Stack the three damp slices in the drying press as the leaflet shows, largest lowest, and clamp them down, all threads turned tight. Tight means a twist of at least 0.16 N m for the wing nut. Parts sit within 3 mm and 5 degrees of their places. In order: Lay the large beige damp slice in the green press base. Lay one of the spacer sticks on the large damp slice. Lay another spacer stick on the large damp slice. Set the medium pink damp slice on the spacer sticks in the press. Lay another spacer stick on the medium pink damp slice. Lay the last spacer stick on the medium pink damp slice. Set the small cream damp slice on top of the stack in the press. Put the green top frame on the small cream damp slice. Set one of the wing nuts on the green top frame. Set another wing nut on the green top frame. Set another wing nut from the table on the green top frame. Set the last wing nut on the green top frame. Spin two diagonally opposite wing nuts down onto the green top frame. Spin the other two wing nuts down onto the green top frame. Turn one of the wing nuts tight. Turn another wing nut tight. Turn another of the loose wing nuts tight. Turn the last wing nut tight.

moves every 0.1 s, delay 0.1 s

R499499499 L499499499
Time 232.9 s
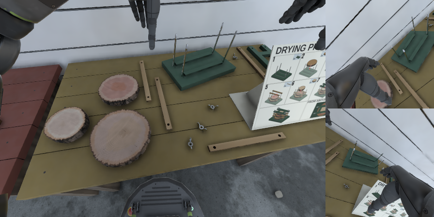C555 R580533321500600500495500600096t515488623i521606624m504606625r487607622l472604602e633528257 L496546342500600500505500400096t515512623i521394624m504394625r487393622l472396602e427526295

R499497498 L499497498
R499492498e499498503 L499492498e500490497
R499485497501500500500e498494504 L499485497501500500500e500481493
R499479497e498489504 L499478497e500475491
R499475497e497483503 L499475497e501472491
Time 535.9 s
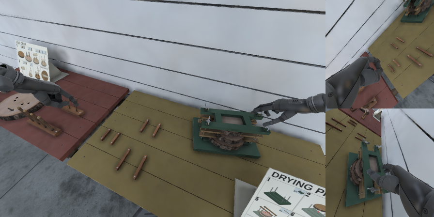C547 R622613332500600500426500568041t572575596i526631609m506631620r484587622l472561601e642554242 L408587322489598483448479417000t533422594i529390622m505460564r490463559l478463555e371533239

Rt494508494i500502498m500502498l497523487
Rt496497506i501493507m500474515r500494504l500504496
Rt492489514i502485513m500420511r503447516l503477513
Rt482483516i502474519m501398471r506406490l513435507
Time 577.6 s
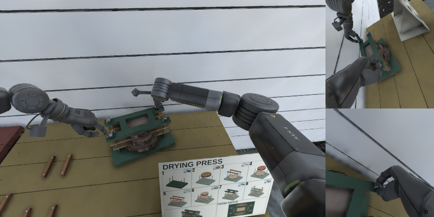C547 R497624364499600500494500600003t509537623i523549622m507562626r490541557l478541551e575575311 L432611310480598490414478455000t533422594i528391621m505460564r490463559l478463555e378524251

R506499501500533499500t515536480i498497498m497473484r500501499e470500503
R507499500499533499500t517536480i499499500m496472484e470499502
R508499500499533499500e469498501
R508499499499525499500t520537480i500503502r500501500e476501499 L502498499
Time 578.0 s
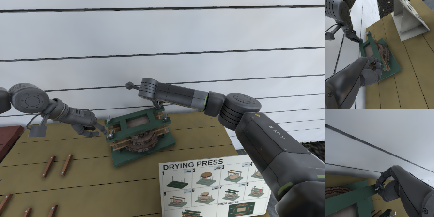C547 R497624365499600501542499591001t505538622i522545620m508563626r490542556l478541551e564575312 L432611310480598490414478455000t533422594i528391621m505460564r490463559l478463555e378524251

R508499498499513499500
Rt522537479m496471482
Rm496472483
hold
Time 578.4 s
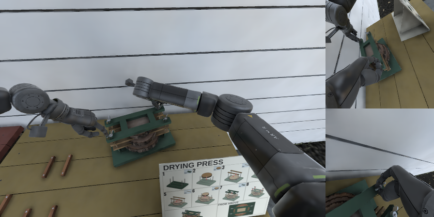C547 R497624364499600502555499584001t507538623i521545620m508563626r490543556l478541551e558576311 L432611310480598490414478455000t533422594i528391621m505460564r490463559l478463555e378524251

Rt512525489i500502501m497481491
R509499499t500506498i500499500m499494498
R509498499t496499500i500500499m500499500
Rt497498500i500501500m500501500
R508497498t497499499i500504500
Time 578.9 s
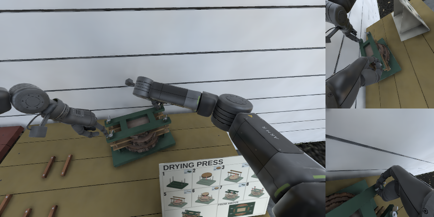C547 R497624365499600502555499584003t508536623i521544620m509565627r490543556l478541551e558576311 L432611310480598490414478455000t533422594i528391621m505460564r490463559l478463555e378524251

R508496498t498499499i501505501m500502499
R509494498t502493500i502513503m499505499r500499502l500499501
R509489498t505488501i502523505m499510498r500500504l501498505
R508483498t507489501i502529505m498509498r500498506l500499504
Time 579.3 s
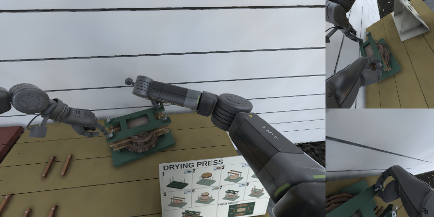C547 R497623364499600501555499583010t506533623i522548620m509568627r490543557l478541551e558575311 L432611310480598490414478455000t533422594i528391621m505460564r490463559l478463555e378524250

R506477499t506494501i500524504m498506498r500499503l500499503
R501477498i500506501m498499500r500500502l500500502
R499485499i500497501m499495501r500500502
Ri500495500m500494501l501500502
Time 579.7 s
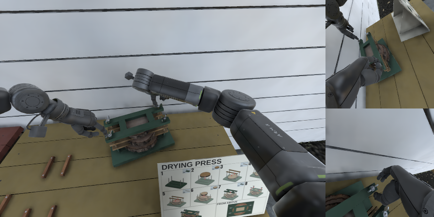C547 R498616365500600501556499583039t513523624i524576625m507577624r490541561l478540555e557572312 L431611310480597490414478455000t533422594i528391621m505460564r490463559l478463555e377524251

Rt501500500i500497500r500500502
Rr500500502l500500502
Rl500500502
R502494499r500499501 L502494499
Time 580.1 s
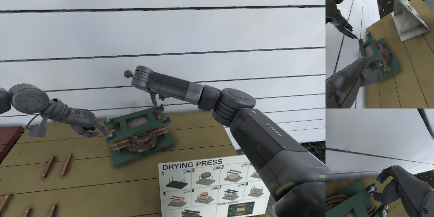C547 R498614365501600500556499583033t515523624i524571626m506571625r490541564l479539558e558571312 L431611310480598490414478455000t533422594i528391621m505460564r490463559l478463555e377524251

R501487499r500499501 L501489499
R500479499 L501484499
R500474498e498480504 L501481498
R501474498e501475504 L501480499
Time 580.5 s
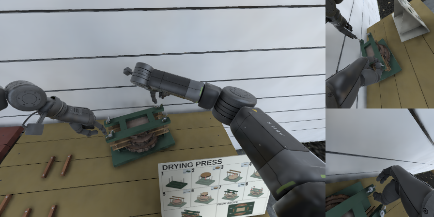C547 R498611365500600501556499583033t515523624i524571626m506571625r490541565l478539559e557569313 L431609310480598490414478455000t533422594i528391621m505460564r490463559l478463555e377524249

R502477499e500473504 L501481499
R502486499e500483502 L501487499
hold
hold
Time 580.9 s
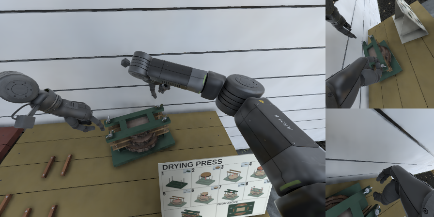C547 R498601365500600501556499583033t515523624i524571626m506571625r490540566l478539559e558560314 L431601310480598490414478455000t533422594i528391621m505460564r490463559l478463555e377523247

hold
hold
B500500502
R501498499 B498502510
B495504524
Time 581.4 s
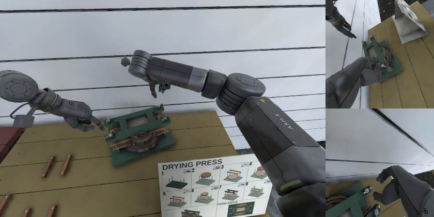C547 R498601364501600500556499583033t515523624i524571626m506571625r490540566l478539559e558560314 L431601310480598490414478455000t533422594i528391621m505460564r490463559l478463555e377523247

R500498498 B492506540
B490508554
B488509563
B486510570
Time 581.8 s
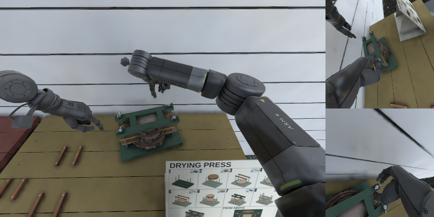C547 R498601364500600500556500583033t515523624i524571626m506571625r490540566l478539559e557560314 L431601309480597490414478455000t533422594i528390621m505460564r490463559l478463555e376523245

B485510573
B486510572
B487510567
B489509560
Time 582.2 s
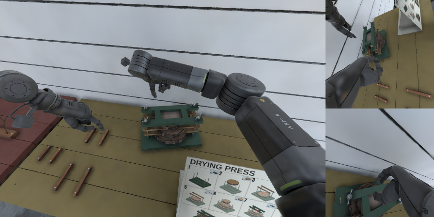C547 R498601364501600500556499583033t515523624i524571626m506571625r490540566l478539559e558560314 L431601310481598490414478455000t533422594i528390621m505460564r490463559l478463555e377523247

B491507549
L502499500 B493505535
B496503520
hold
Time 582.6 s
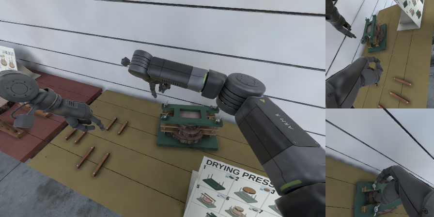C547 R498601365501600500556499583033t515523624i524571626m506571625r490540566l478539559e559560315 L432601310481598490414478455000t533422594i528390621m505460564r490463559l478463555e377522247

hold
hold
hold
hold
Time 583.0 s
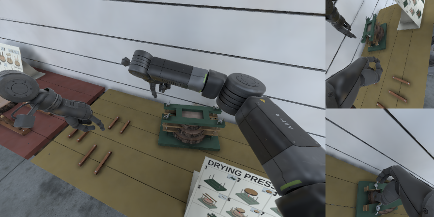C547 R498601365500600500556499583033t515523624i524571626m506571625r490540566l478539559e558560314 L432601310480598490414478455000t533422594i528390621m505460564r490463559l478463555e377522247

hold
hold
hold
hold
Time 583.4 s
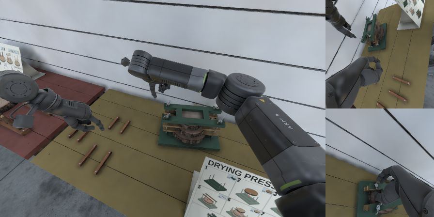C547 R498601365501600500556499583033t515523624i524571626m506571625r490540566l478539559e558560314 L431601310480598490414478455000t533422594i528390621m505460564r490463559l478463555e377523247

R503500500500496500500t500495500i500505500m500505500 L495495503500496500500
R504501499500491500500t500492500i500508500m500508500 L486490507500491500500
R506503500500484500500 L474483513501483500500
R508504501500477500500 L465477518501477500500
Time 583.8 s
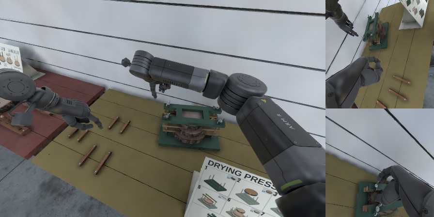C547 R499601365501600500552499586041t515519624i524575626m506575626r490540566l478539559e560560314 L429600311481598489416478450000t533422594i528390621m505460564r490463559l478463555e376523245

R510506502500471501500 L460475521500473499500
R511507502500468501500 L461475522500474499500
R512507503500467501500e537503494 L469480517500479500500
R512507503500466500500e534501493 L479486511500486501500
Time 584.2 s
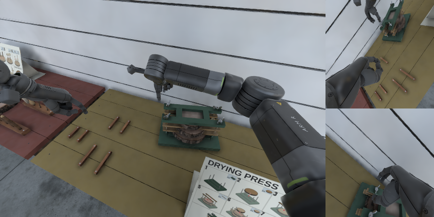C547 R502604366500600500517500599048t515515624i524579626m506579626r490540566l478539559e573562314 L414591319487598484437479425000t533422594i528390621m505460564r490463559l478463555e375523240

R512507502500466500500 L490492505500492501500
R511507501500466501500
R511507502500466501500
R511507503500466500500
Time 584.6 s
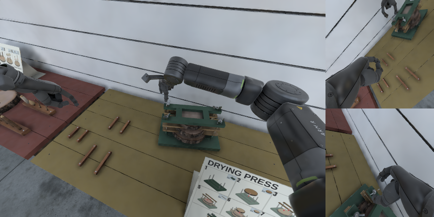C547 R506608367500600500471500596048t515515624i524579626m506579626r490540566l478539559e585564310 L408587322489598482448479417000t533422594i528390621m505460564r490463559l478463555e375522239

R511508503500466500500
R511508502500466500500
R509507502500468501500
R507507501500472500500
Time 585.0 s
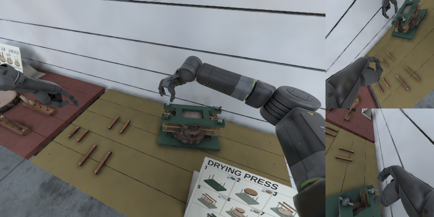C547 R509611368500600500431500572048t515515624i524579626m506579626r490540566l478539559e592566308 L408587322489598482448479417000t533422594i528390621m505460564r490463559l478463555e375522239

R504506500501479500500
R502504499501486500500
R501502499500493500500e498498501
hold
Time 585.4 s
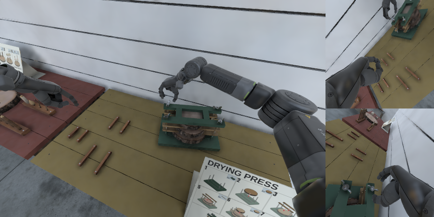C547 R511614369500600500412500548048t515515624i524579626m506579626r490540566l478539559e591569307 L408588322489598482448479417000t533422594i528390621m505460564r490463559l478463555e375522239

R501498499
hold
hold
R502507499500498500500t500506500i500495500m500495500
R502514499500496500500
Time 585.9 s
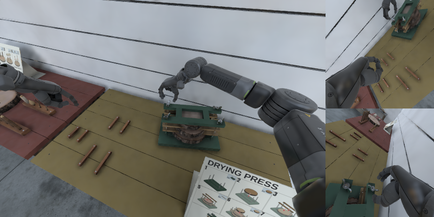C547 R511614369500600500411500546048t515515624i524579626m506579626r490540566l478539559e591568308 L408587322489598482448479417000t533422594i528390621m505460564r490463559l478463555e375522239

R501518498500494500500i500495500m500495500
R501516499501494500500t500504500i500494500m500495500
R501513499501495500500t500503500i500494500m500495500
R501510499500496500500t500503500i500494500m500494500
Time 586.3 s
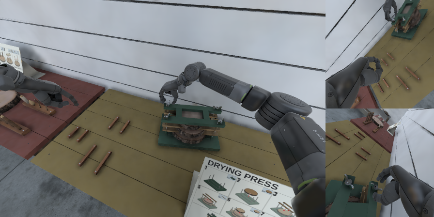C547 R511620369500600500408500540036t515521624i524572626m506573626r490540566l478539559e590571307 L408587322489598482448479417000t533422594i528390621m505460564r490463559l478463555e375522239

R501506499t500503500i500494500m500494500
R501504499t500503500i500494500m500494500
Rt500504500i500494500m500494500
R501500499t500504500i500494500m500494500
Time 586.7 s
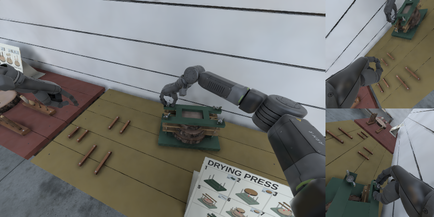C547 R511623369500600500407500537025t515525624i524565626m506565626r490540566l478539559e589573307 L408587322489598482448479417000t533422594i528390621m505460564r490463559l478463555e375522239

Rt500504500i500494500m500494500
Rt500504500m500494499
Rt500504500i500499499m500499499
Rt500504500
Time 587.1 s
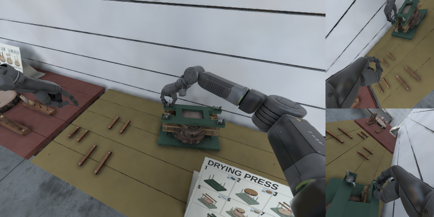C547 R511624369500600500407500537016t515529624i524560626m506560626r490540566l478539559e589573307 L408587322489598482448479417000t533422594i528390621m505460564r490463559l478463555e375522239

Rt500504500
Rt500505500
Rt501513496i498492498m499492497r500500499
Rt503527488i497484494m499485493r500500497l500500497
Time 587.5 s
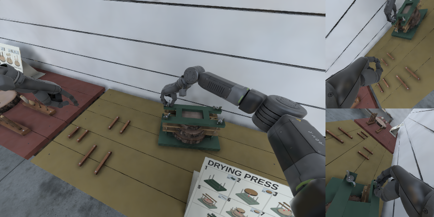C547 R511624369500600500407500537012t515533625i524561625m506560625r490540566l478539559e589574307 L408587322489598482448479417000t533422594i528390621m505460564r490463559l478463555e375522239

Rt505537480i496478491m499479489l501500497
Ri496479490r500500497
Rt505537480m500480489r500500497l501501498
Rt505536481i496479491l501501498
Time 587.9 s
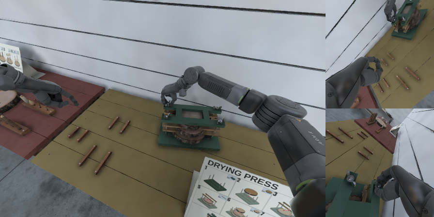C547 R511624369500600500407500537006t515536623i522559625m503557624r490540562l479539556e589574307 L408587322489598482448479417000t533422594i528390621m505460564r490463559l478463555e375522239

Ri498477490m502483491r500500497l500500498
Rt500535481i500475489m502485491r500500497l500500498
R500498499
Rt498535481m499489494r500501498l500501498
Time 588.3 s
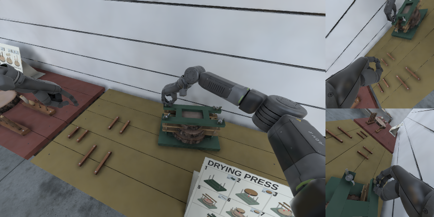C547 R512624370500600500407500537004t520537623i527559626m506552623r490540559l479540554e589574307 L408587322489598482448479417000t533422594i528390621m505460564r490463559l478463555e375522239

hold
hold
R500498498500513500500m501488493r499501499l500501499
R500498498500527500500
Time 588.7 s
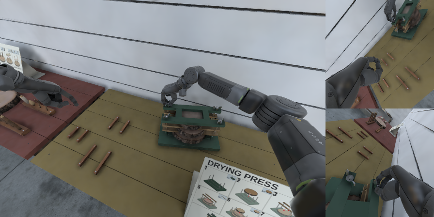C547 R511624369500600500407500538004t515537623i526558625m503553623r490541557l479541552e589574307 L408587322489598482448479417000t533422594i528390621m505460564r490463559l478463555e375522239

R500498497500538501500e511498496
R500498496500541501500t507534481r500501499
R500498496500545501500
R499498496500549500500
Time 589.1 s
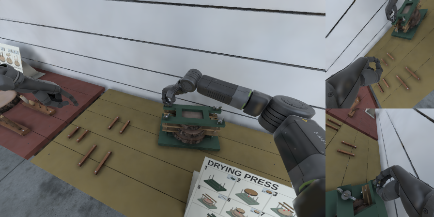C547 R511624369500600500437500578003t511538623i528557625m506555624r490542556l478542551e592573306 L408587322489598482448479417000t533422594i528390621m505460564r490463559l478463555e375522239

R499498496500551500500t509533482i491478489m499485492
R499498497500551501500
R499499497500551501500t512531483i491477488
R498499495500550501500t514531483m495482490e456504510
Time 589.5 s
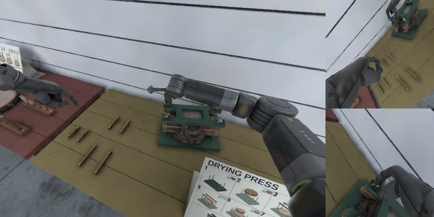C547 R512624369500600501492499600002t508540622i527556625m509557625r490542556l478542551e585575308 L408587322489598482448479417000t533422594i528390621m505460564r490463559l478463555e375522239

R499499494499547500500t518530484i493479489m495480490
R500499494499540500500t516530485i495481492m494478489
R501500493499534500500t515522489i495481491m494476487
R501500492499532499500
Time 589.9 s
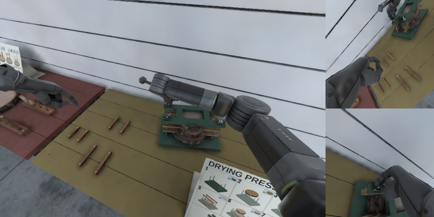C547 R511624369499600501556500583000t501551617i522552624m508560626r490542556l478542551e570577310 L408588321489598482448479417000t533422594i528390621m505460564r490463559l478463555e376522238

R502500491499532499500t518522488m496475487
R501500491499533500500
R501500491499525500500
Rt518522489i498493497m495474487
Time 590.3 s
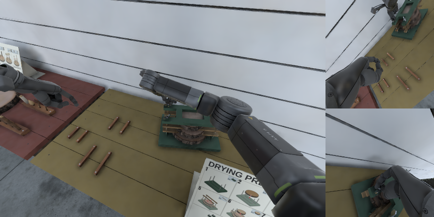C547 R511623369499600502585500553000t500553616i521541619m510561627r490542556l478542551e557578309 L408588321489598482448479417000t533422594i528390621m505460564r490463559l478463555e375522237

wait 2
Rt518521488i499494497m494472485
Rt517519490i499495498m494475487
R502501491t513505498i501505502m496482491r500499502l500500501
R502500491t511484506i502517504m496499496r500499504l501498506
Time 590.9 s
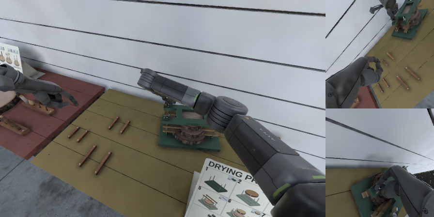C547 R510623369500600503588499548000t500554616i520540620m510561628r490542556l478542551e554577309 L408588321489598482448479417000t533422594i528390621m505460564r490463559l478463555e376522237

Rt510470508i504525505m496509498r500499506l501498507
R503499492t511465508i504529505m495509497r500499504
R506498493t514465507i503530505m496505497l500499504
R507497495498502499500t510484502i501525502m496500497r500500502l500500502e499494502
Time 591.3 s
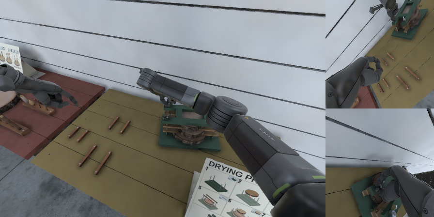C547 R510623368499600502587500549017t508532623i523557623m510572627r490541562l479540558e554577310 L408588321489598482448479417000t533422594i528390621m505460564r490463559l478463555e376522238

R507491496t504498501i499507501m495498498r500500502l500500501e501487503
R506483495t501505500i499497500r500500502e500481505
R504476494t499506500i500493501m495495499r500500502e500478505
R500475497i500495500m498496500e497478505 L500499498
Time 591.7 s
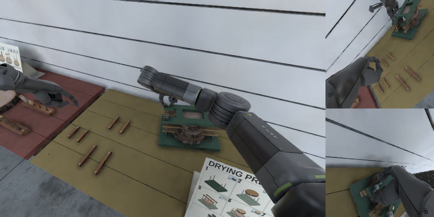C547 R511620367500600500588500548041t516519625i524576625m506574624r490541564l478539559e555573311 L408587321489598482448479417000t533422594i528390621m505460564r490463559l478463555e376522238

R500485500m501498501e497486503
hold
Rm502500501
hold
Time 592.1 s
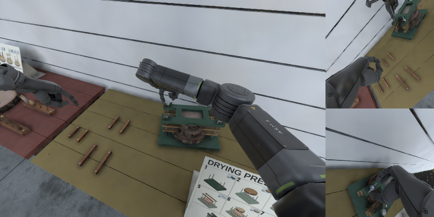C547 R510614368500600500588500547033t516523625i524571625m505570625r490541565l479539559e555567313 L408587322489598482448479417000t533422594i528390621m505460564r490463559l478463555e376522239

hold
hold
hold
R501499498
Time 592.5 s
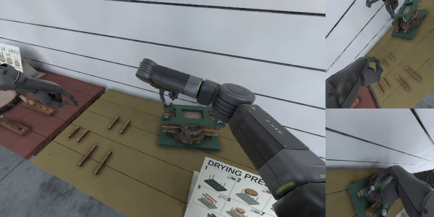C547 R511614368500600500588500547033t516523625i524571625m506571625r490541565l479539559e555567313 L408587322489598482448479417000t533422594i528390621m505460564r490463559l478463555e375522239

hold
hold
R501499497500496500500t499499500i500501500m500501500e504495501
R501498495500491500500t499493500i500506500m500507500e511490502
